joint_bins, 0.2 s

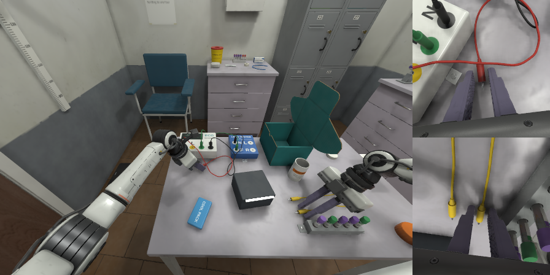R joints 80 99 -111 103 -63 58 84, 290 -424 16, 4 47 -88, -100 9 0, 23. L joints 51 -6 -45 54 -134 71 -32, 581 -111 17, 17 -47 -87, -94 -35 0, 24. Torso joints 376. Base. Camera 152 -22 555, 74 -20 -65, -26 -96 0

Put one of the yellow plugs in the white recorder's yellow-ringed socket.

128 128 128 128 128 128 128 0 128 128 128 128 128 128 128 0 128 128 128 128
